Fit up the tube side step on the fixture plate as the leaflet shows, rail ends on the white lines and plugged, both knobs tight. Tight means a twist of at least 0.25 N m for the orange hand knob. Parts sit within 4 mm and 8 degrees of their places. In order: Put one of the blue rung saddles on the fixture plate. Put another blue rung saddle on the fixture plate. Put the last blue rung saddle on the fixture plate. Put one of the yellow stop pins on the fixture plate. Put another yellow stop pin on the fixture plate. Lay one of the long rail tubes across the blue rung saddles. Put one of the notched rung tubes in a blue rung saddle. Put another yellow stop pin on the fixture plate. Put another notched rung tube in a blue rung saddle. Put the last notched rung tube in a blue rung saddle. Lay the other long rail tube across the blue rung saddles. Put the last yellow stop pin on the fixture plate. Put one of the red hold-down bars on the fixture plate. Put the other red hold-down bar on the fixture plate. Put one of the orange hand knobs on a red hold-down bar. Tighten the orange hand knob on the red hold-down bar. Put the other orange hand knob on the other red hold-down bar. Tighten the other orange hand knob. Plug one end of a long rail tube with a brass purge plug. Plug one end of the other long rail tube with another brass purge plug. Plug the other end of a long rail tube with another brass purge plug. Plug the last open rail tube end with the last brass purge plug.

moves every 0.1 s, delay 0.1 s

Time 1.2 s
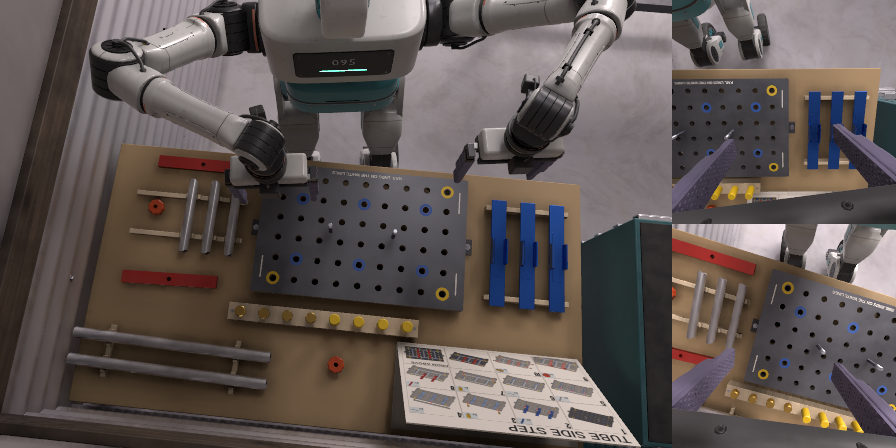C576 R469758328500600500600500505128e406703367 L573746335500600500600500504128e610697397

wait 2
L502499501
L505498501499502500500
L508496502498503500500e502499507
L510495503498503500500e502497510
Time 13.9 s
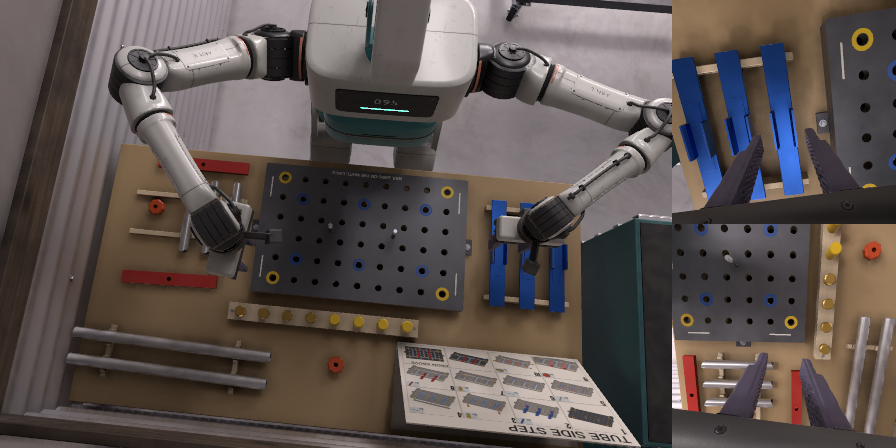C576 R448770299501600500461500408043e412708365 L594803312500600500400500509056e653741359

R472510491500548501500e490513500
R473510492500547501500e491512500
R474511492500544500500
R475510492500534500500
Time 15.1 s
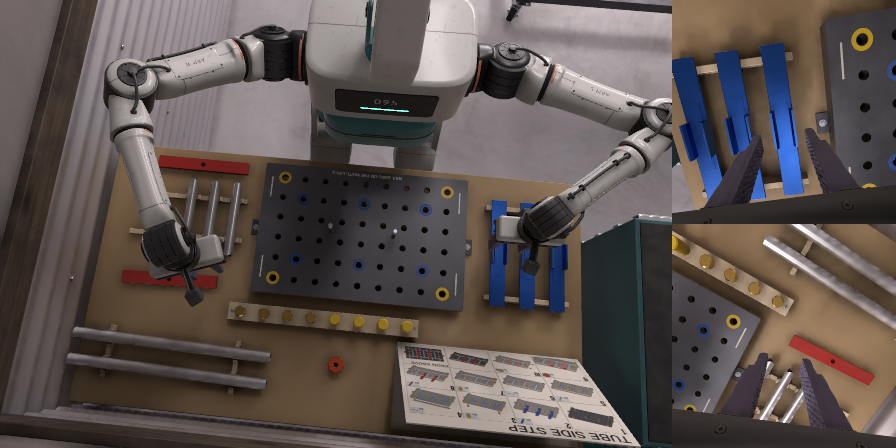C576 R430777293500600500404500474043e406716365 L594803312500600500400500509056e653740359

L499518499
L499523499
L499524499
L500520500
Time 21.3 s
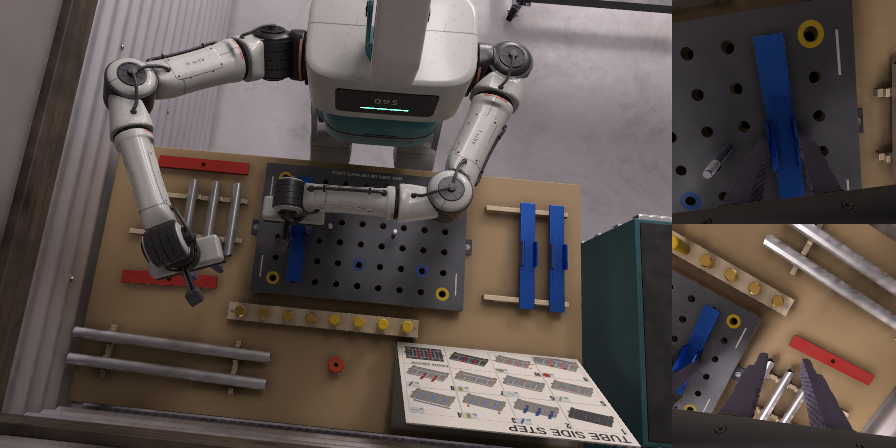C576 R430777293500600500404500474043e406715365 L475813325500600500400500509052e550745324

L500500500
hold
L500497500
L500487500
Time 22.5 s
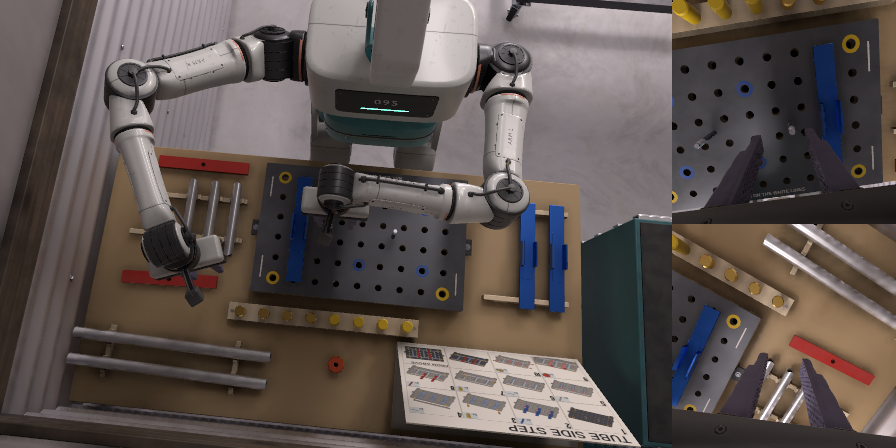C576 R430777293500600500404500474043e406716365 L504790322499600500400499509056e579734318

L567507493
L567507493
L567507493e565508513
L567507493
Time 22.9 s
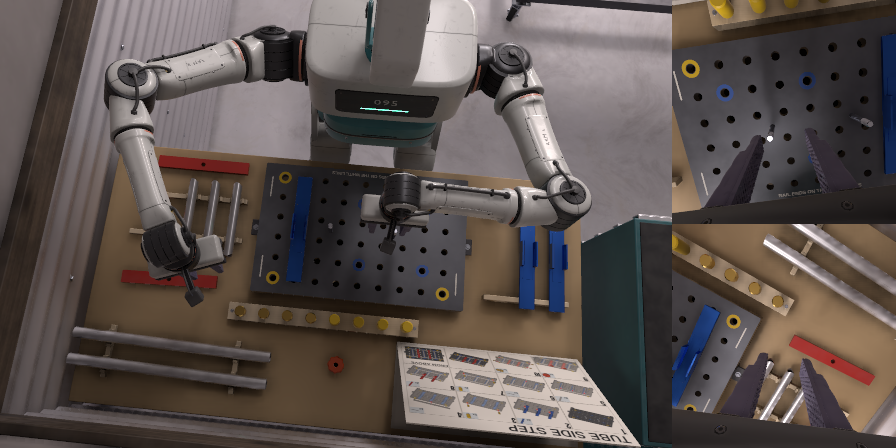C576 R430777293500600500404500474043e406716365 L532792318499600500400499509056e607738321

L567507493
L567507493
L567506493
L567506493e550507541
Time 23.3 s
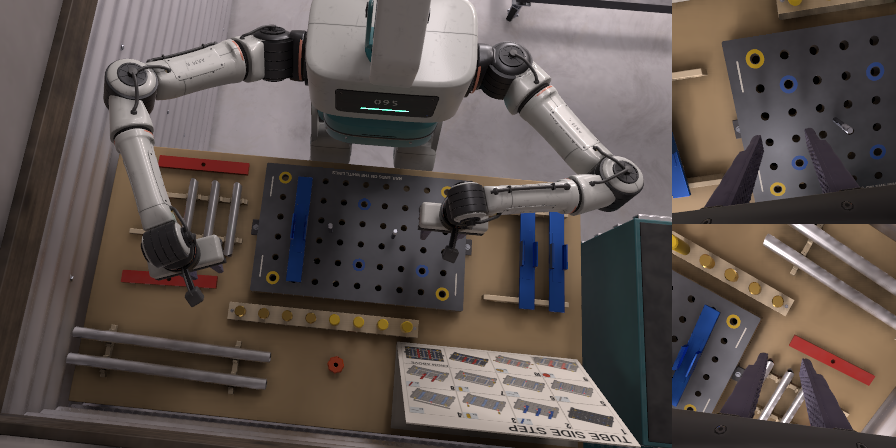C576 R430777293500600500404500474043e406716365 L561795315499600500400499509056e633743334

L567506492
L566506492
L566507493
L564508493
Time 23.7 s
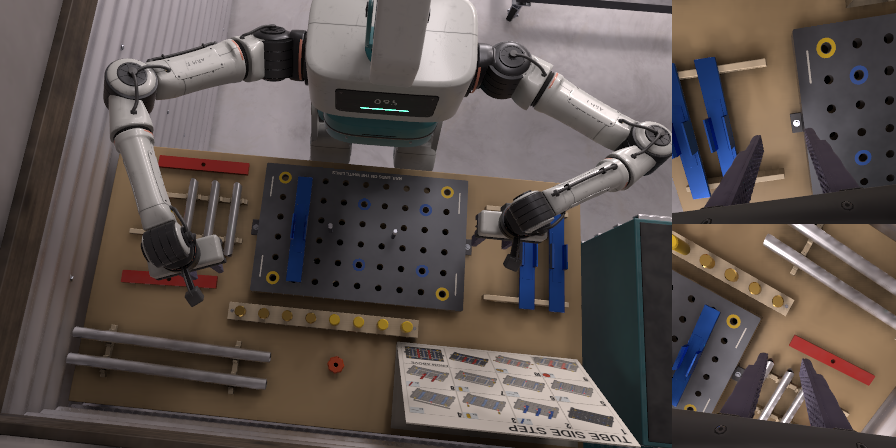C576 R430777293500600500404500474043e406716365 L590797312499600500400499509056e651747354

L560509493
L546511495
L529512497
L514508498
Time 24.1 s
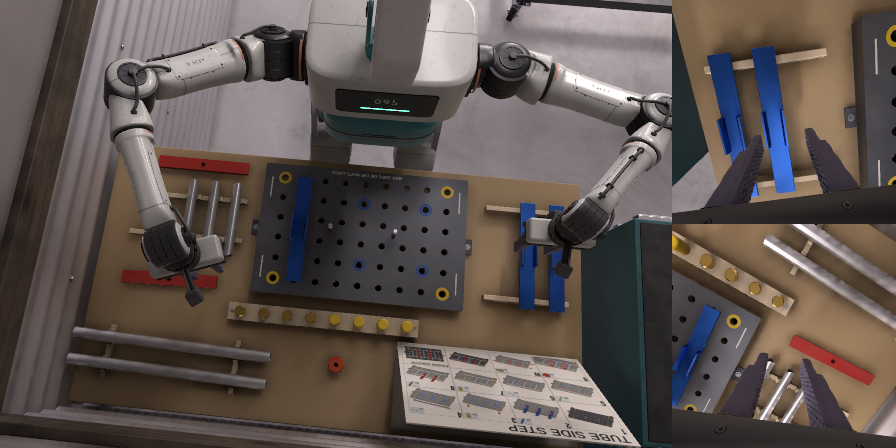C576 R430777293500600500404500474043e406716365 L611802310499600500400499509056e657749367

L504503499
hold
hold
hold
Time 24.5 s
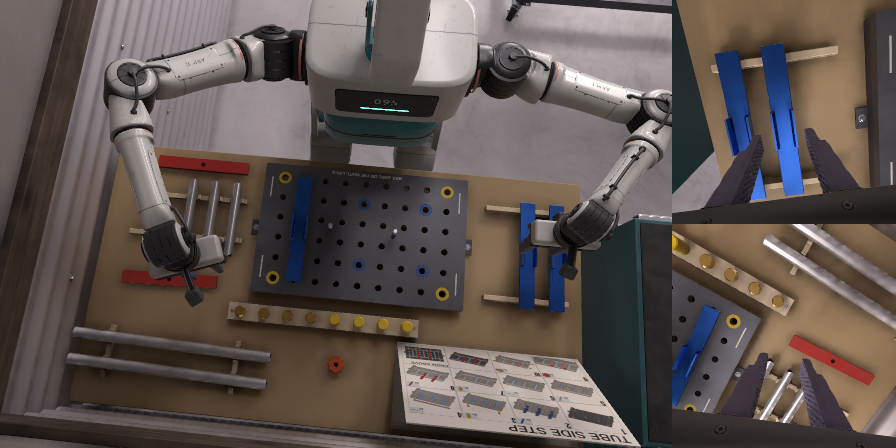C576 R430777293500600500404500474043e406716365 L612803310500600500400500509056e657749368

L499510499
L499519499
L500524500
L500524500
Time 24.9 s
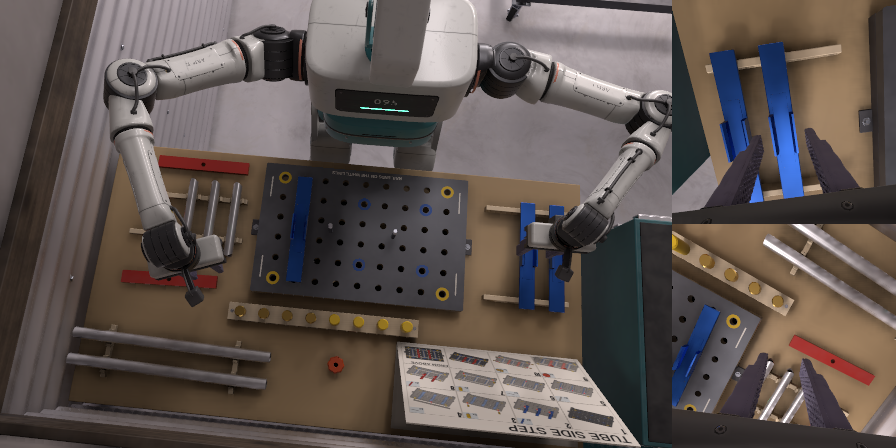C576 R430777293500600500404500474043e406716365 L611809309500600500400500509056e657750368

L500520500
L500514500499500500460
L500508500499500500460
L500504500500500500460
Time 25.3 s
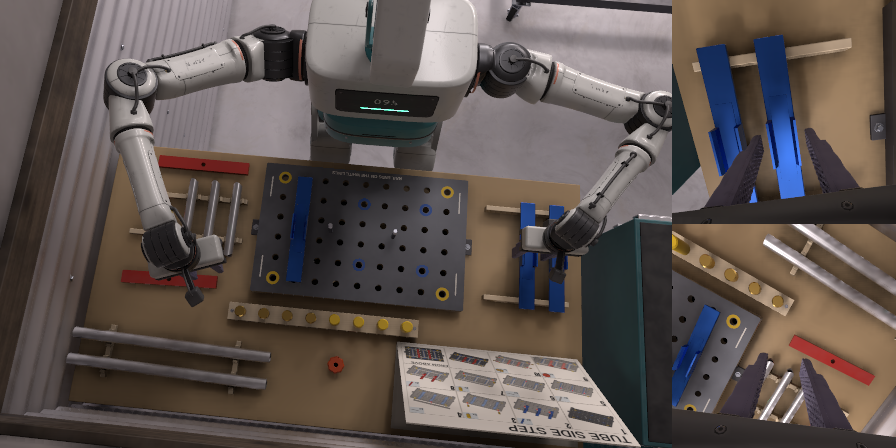C576 R430777293500600500404500474043e406716365 L611816309500600500400500509056e658751369

L500502500
L500501500500500500460
L500500500500500500490
L500500500500500500490
L500500500500500500490
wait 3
L499491500
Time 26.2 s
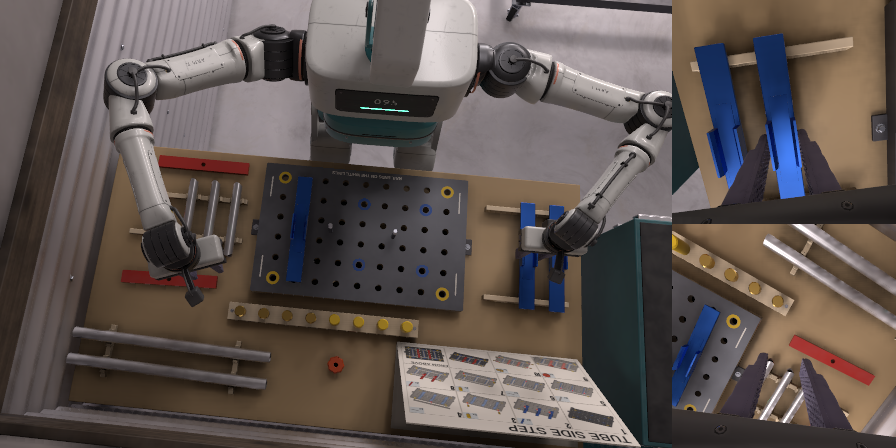C576 R430777293500600500404500474043e406716365 L611816309500600500400500509036e658752369

L496481500
L483477502
R500500500e500500501 L468479504e492493480
L456482505
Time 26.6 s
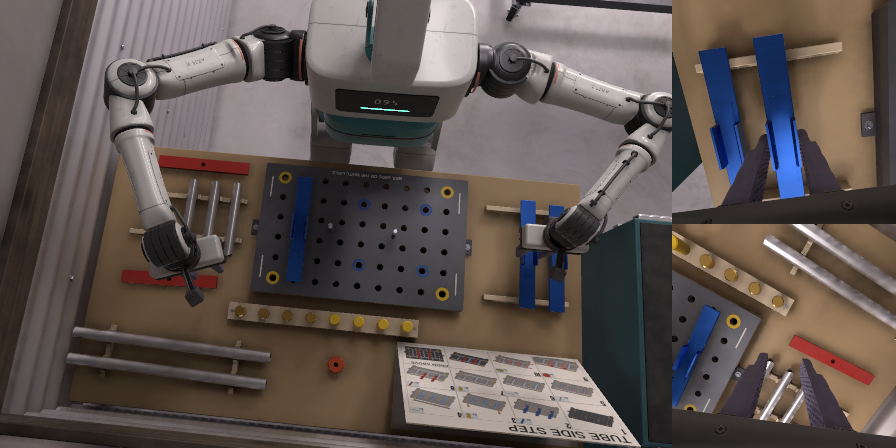C576 R430777293500600500404500474043e406716365 L606809310500600500400500509036e656750364

L450484506
L447487507
L446488506
L446488506e472491462
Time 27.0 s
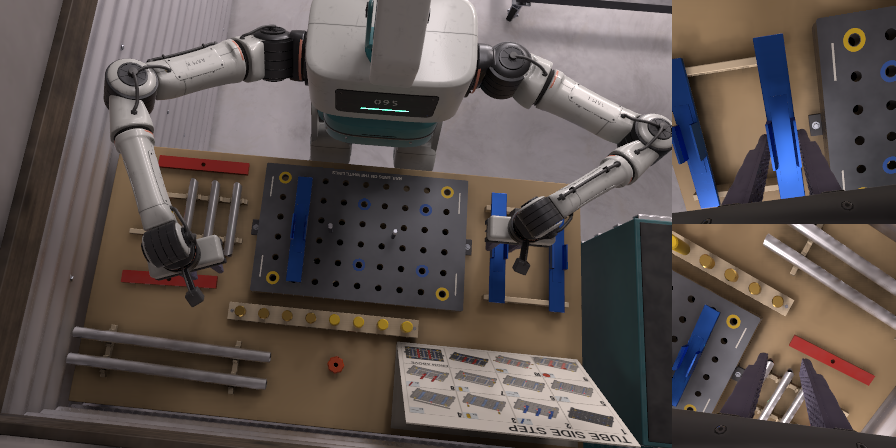C576 R430777293500600500404500474043e406716365 L585803313501600500400501509036e647748348

L446488507
L447488507
L447488506
L447487506
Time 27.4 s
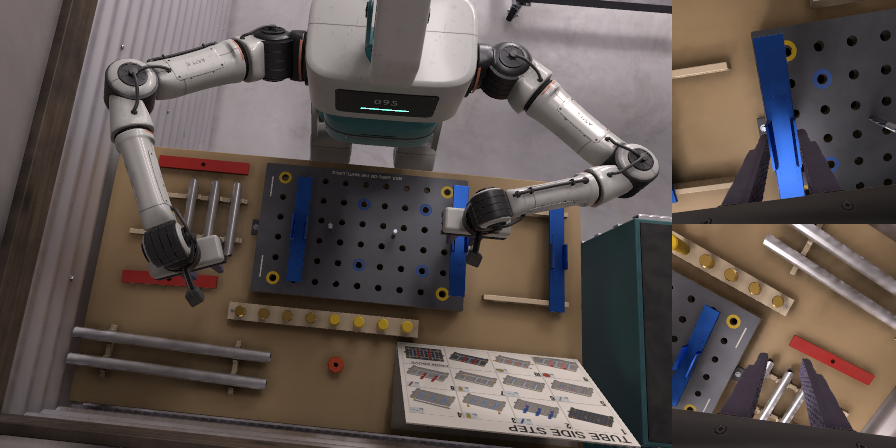C576 R430777293500600500404500474043e406716365 L561798316501600500400501509036e630744332

L446488506e454487473
L446488506e452487477
L446489506e450488481
L446492507e449490485
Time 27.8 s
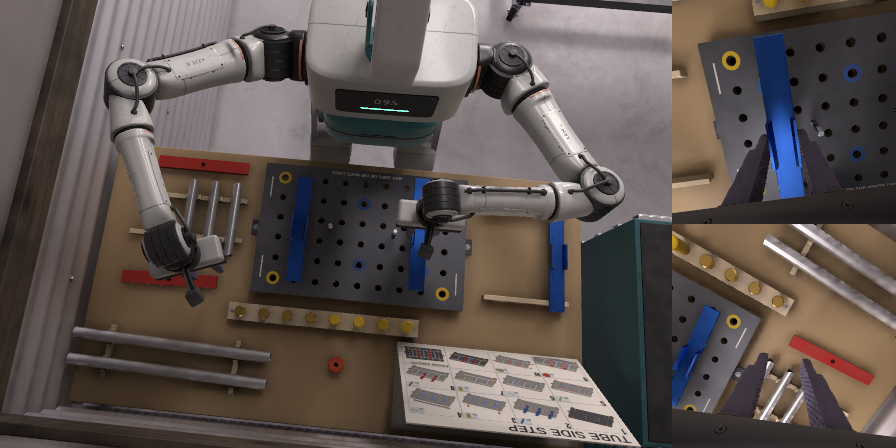C576 R430777293500600500404500474043e406716365 L538793318501600500400501509036e608738321

L448498507e450493489
L454513506e456503492
L462526504e466512494
L477530502e480513497
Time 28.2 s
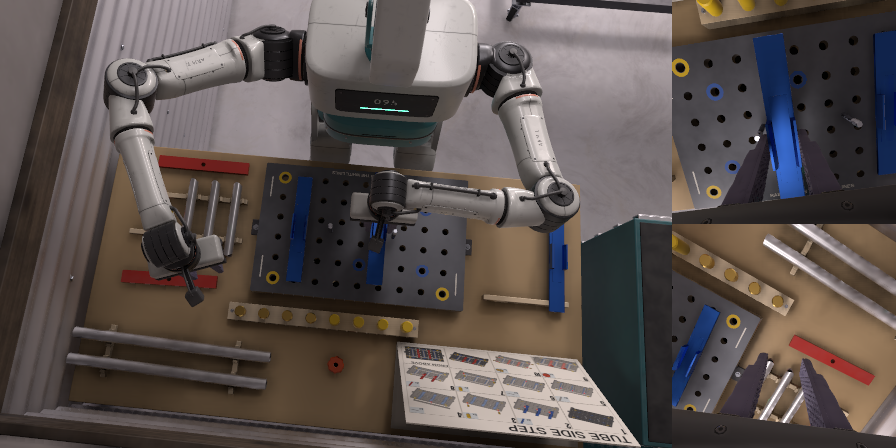C576 R430777293500600500404500474043e406715365 L516795321501600500400501509036e589739317

L490527501
L498516500
L500505500
hold
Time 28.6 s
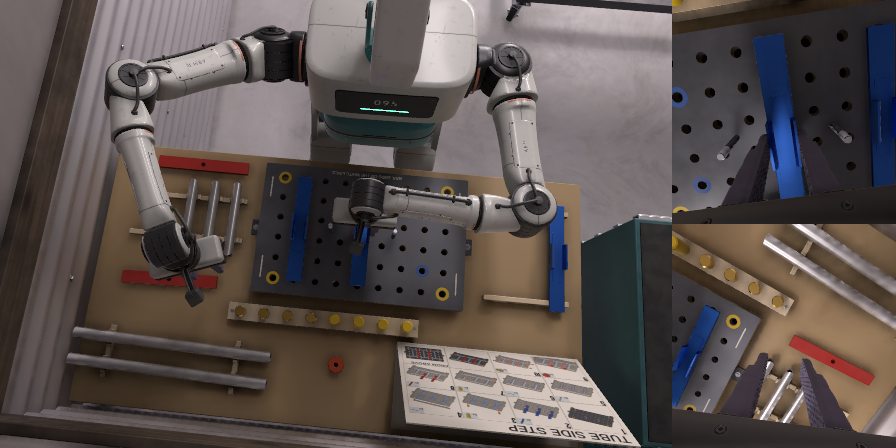C576 R430777293500600500404500474043e406716365 L512805321500600500400500509036e587742317

hold
L501505500
L501511500
L501514500
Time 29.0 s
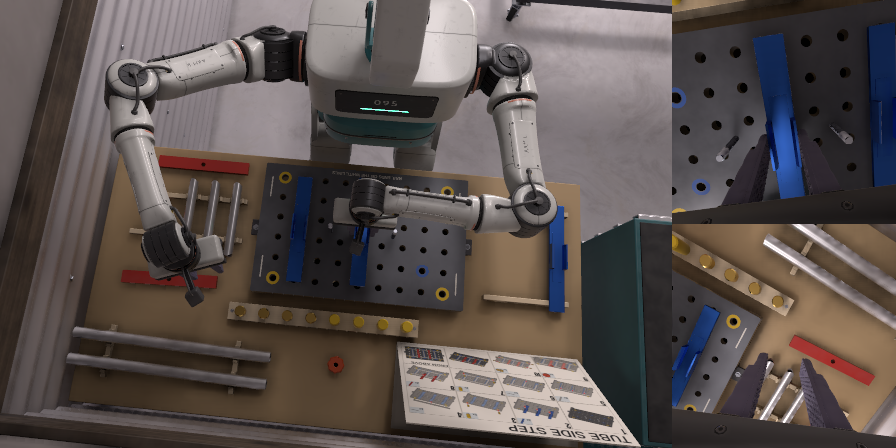C576 R430777293500600500404500474043e406716365 L512806322500600500400500509036e587743316

L500512500
L500511500
L500511500
L500506500
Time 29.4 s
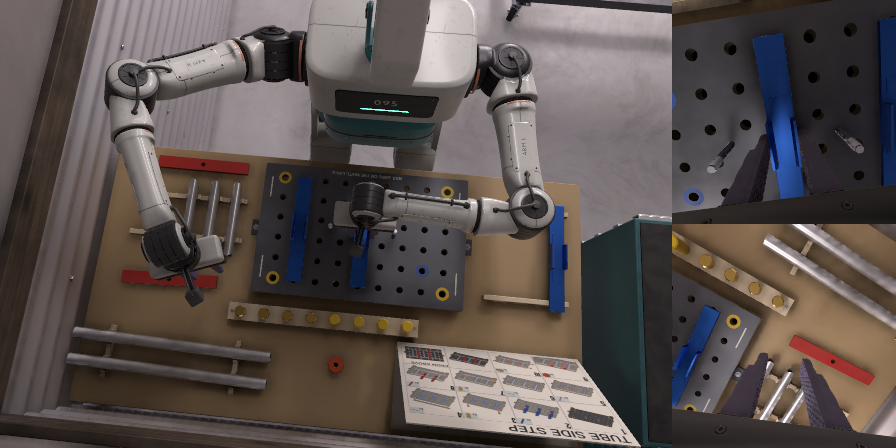C576 R430777293500600500404500474043e406716365 L512812321500600500400500509036e587747316

hold
hold
L500502500500500500520
hold
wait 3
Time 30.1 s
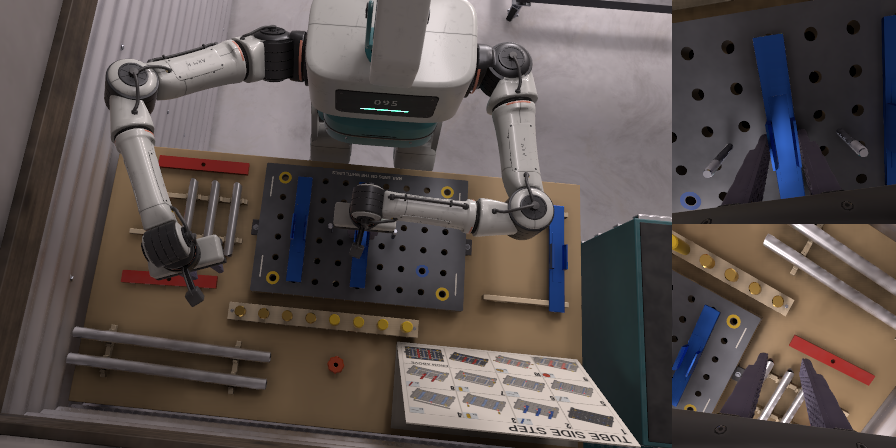C576 R430777293500600500404500474043e406716365 L512813321500600500400500509052e587747316

hold
R507501498 L500493500
R519504494500501500500 L500480500
R532508490500503500500 L504466499
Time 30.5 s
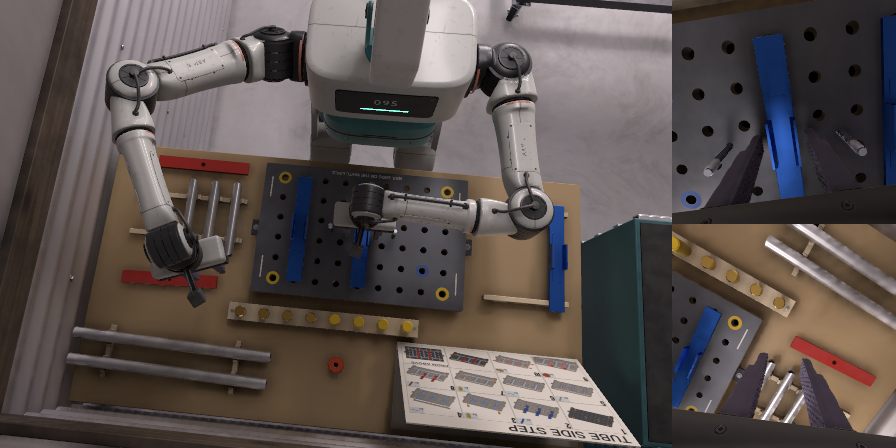C576 R434778292500600500403500474043e408716363 L512810321500600500400500509056e587745316

R543511487500506500500 L511456499
R550513485500507500500 L523457497e521475505
R552513484500507500500 L538467495e536482507
R553513484499507500500 L549481494
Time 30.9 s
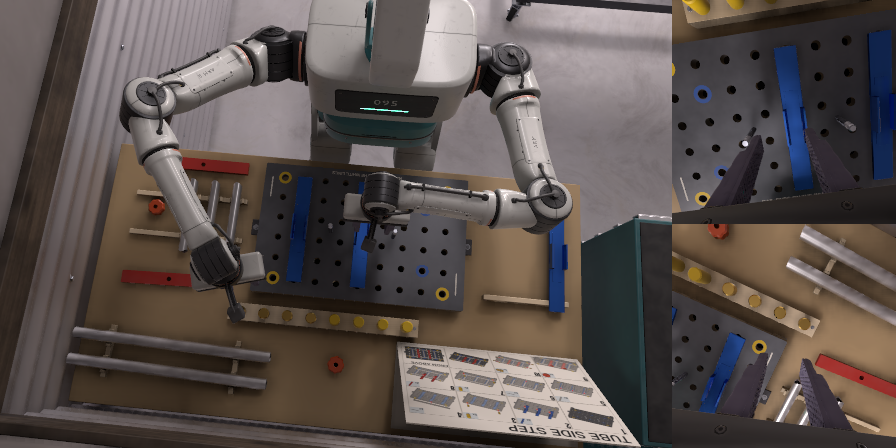C576 R454783286500600501401500483043e419714352 L522792320500600500400500509056e597736318

R552514483499508500500 L553494494
R551513484500508500500e537501475 L555503494
R551513484500507499500e539502477 L555506494
R552513484499507499500 L555507494
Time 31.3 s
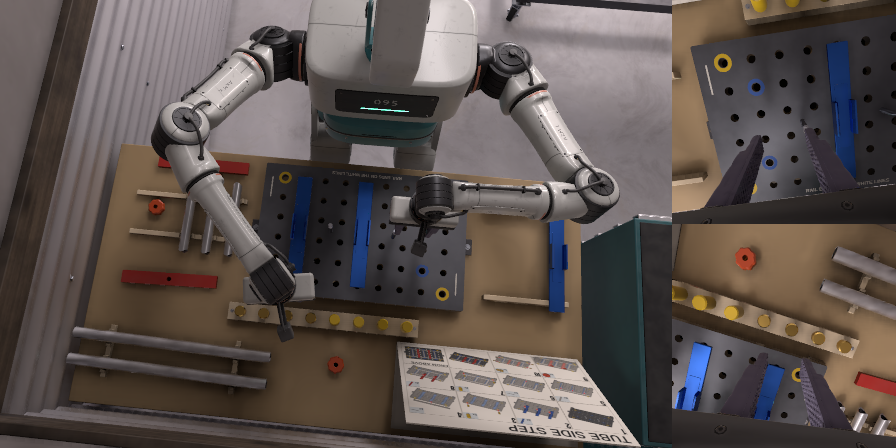C576 R477789279500600501400500495043e435715341 L546792317499600500400499509056e619740325

R551514484499508500500 L555507494
R551513484499507500500 L555508494
R552513484499507500500 L555507494e541508535
R546512486500506499500 L555507493e537507537
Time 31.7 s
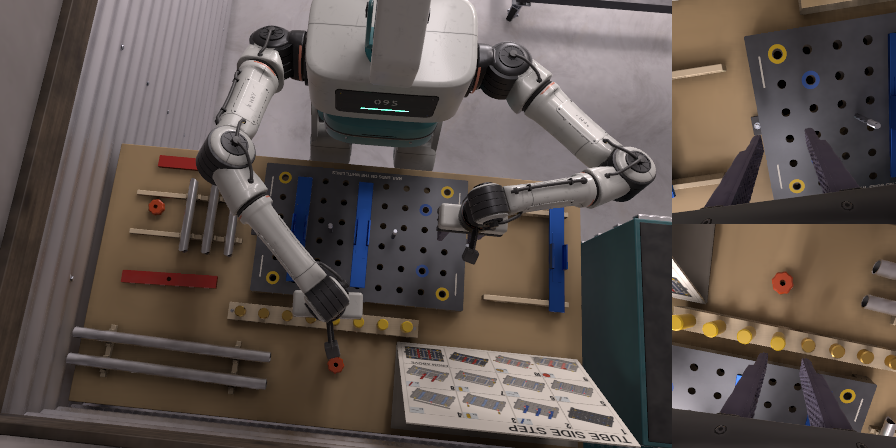C576 R499795272500600500400500506043e455720332 L570795315499600500400499509056e639744339

R535509489 L555507493e532506538
R521506492499501500500 L555507494e528505539
R509502497 L555506494
R502500499 L555506494
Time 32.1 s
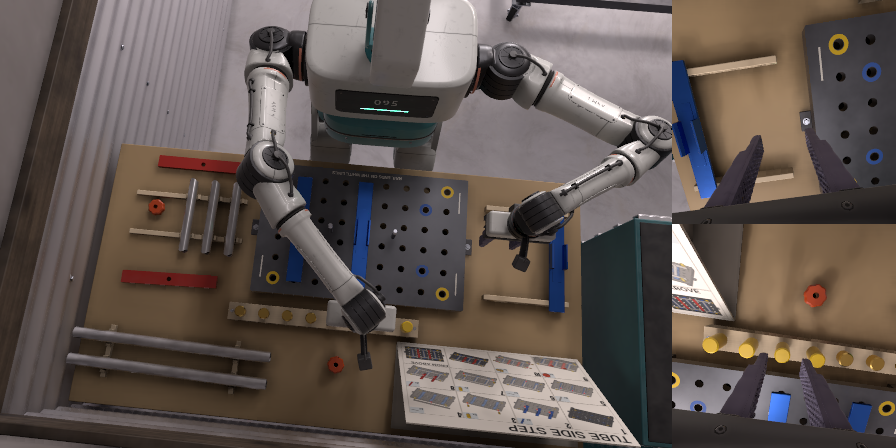C576 R510798269500600500400500509043e466725330 L594798312499600500400499509056e652747357

L554507493
L554507493
L555507494
L549506495
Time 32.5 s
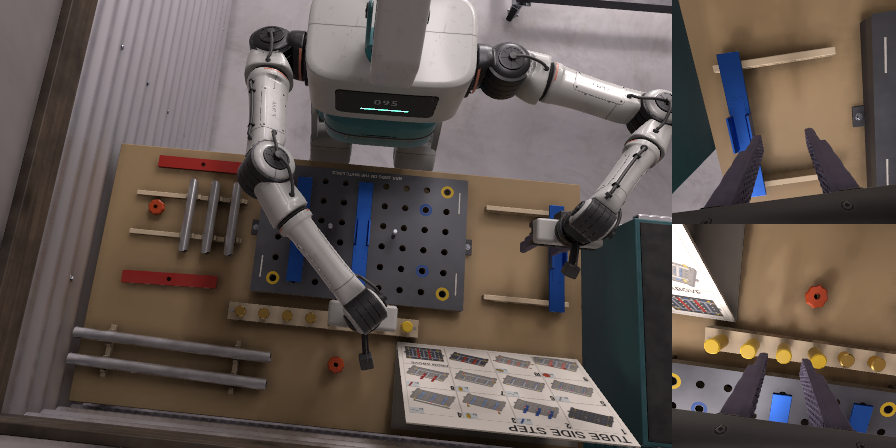C576 R510798269500600500400500509043e466725330 L618801309499600500400499509056e658749371

L538505495
L524503496
L510501498
hold
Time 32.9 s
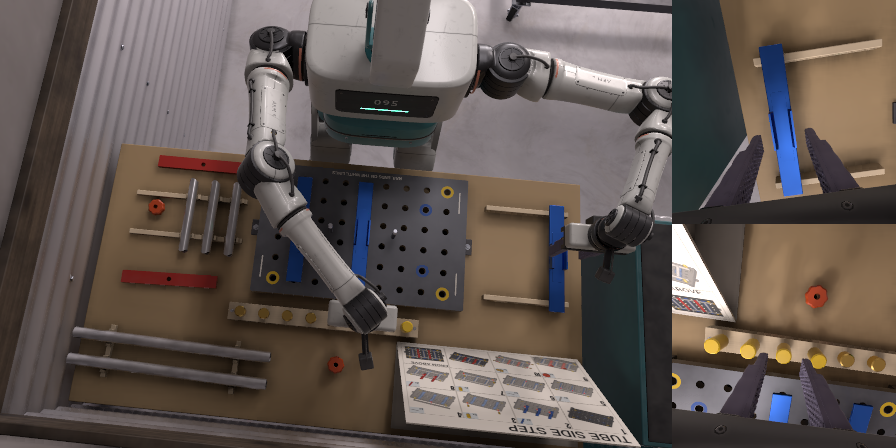C576 R510798269500600500400500509043e466725330 L629803308500600500400500509056e659750375

hold
hold
hold
R500510501 L500510500
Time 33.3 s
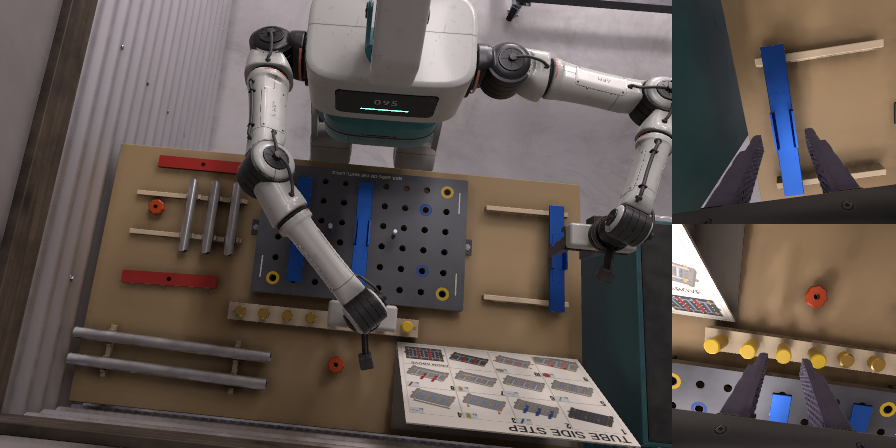C576 R510798269500600500400500509043e466725330 L629803308500600500400500509056e659750375

R500520501 L500520500
R500525500 L500525500
R500524500 L499524500
R500519500 L500519500
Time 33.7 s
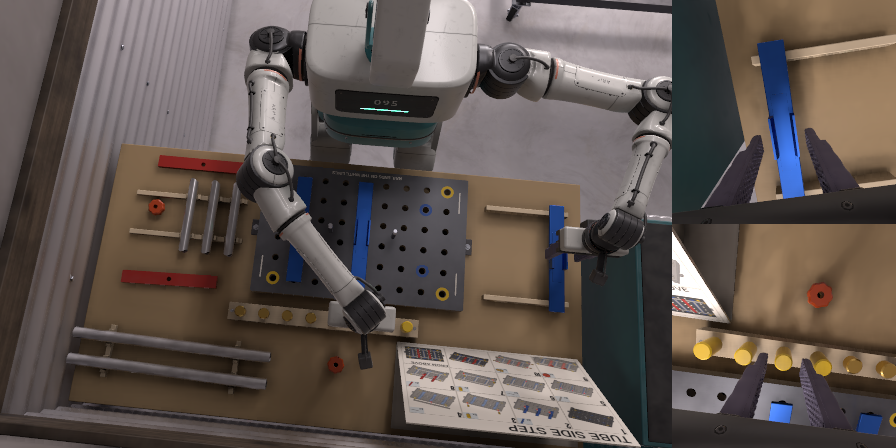C576 R510807269500600500400500509043e465729329 L629812308500600500400500509056e660751376

R501514500500500500460 L500514500500500500460
R500508500500500500460 L500509500500500500460
R500504500500500500460 L500504500500500500460
R500502500 L500501500500500500460
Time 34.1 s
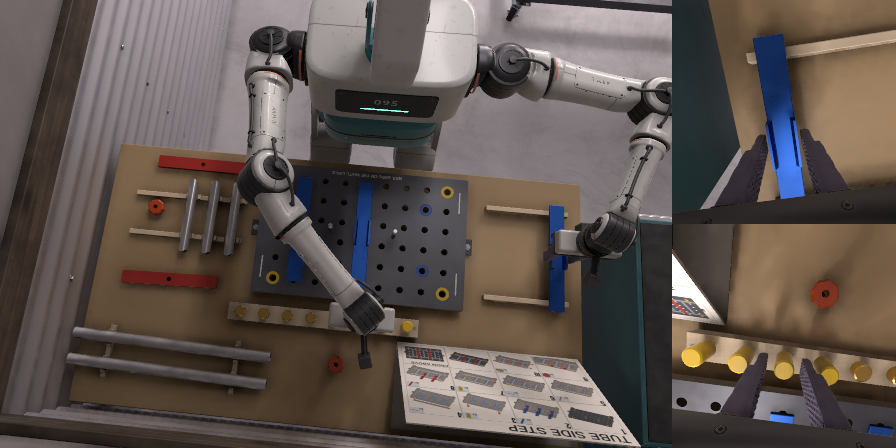C576 R510811269500600500400500509025e465731328 L629816308500600500400500509036e660751376

R500501500500500500475 L500500500500500500490
L500500500500500500490
L500500500500500500490
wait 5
R500490500 L499490500
R499477501 L497480501
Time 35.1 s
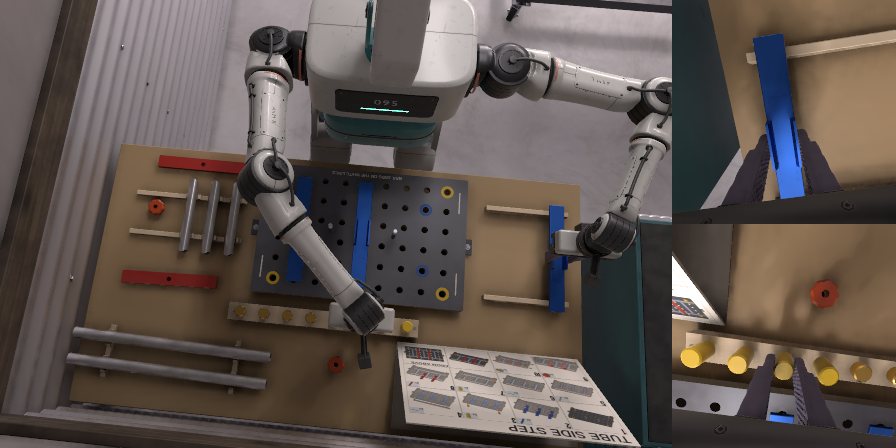C576 R510811269500600500400500509024e465731328 L629816308500600500400500509036e660751376

R495464503 L485475502
R489461506 L472476504
R474469513e471472511 L460483505e495495483
R460481521e455472515 L453490505e493495478
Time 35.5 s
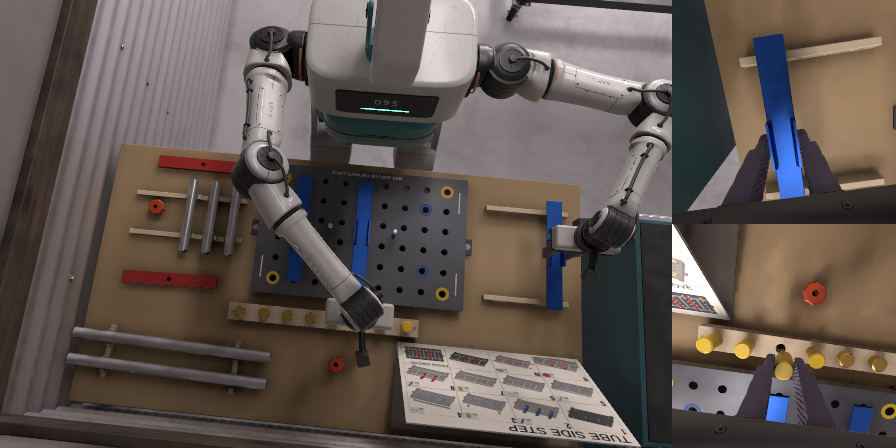C576 R506797271500600500400500509024e459721332 L621806309500600500400500509036e658750371

R452494525e448480518 L449495506e491497474
R450504526e449489519 L448498507
R451509525e451494521 L449499507
R451511526e454497523 L449500507
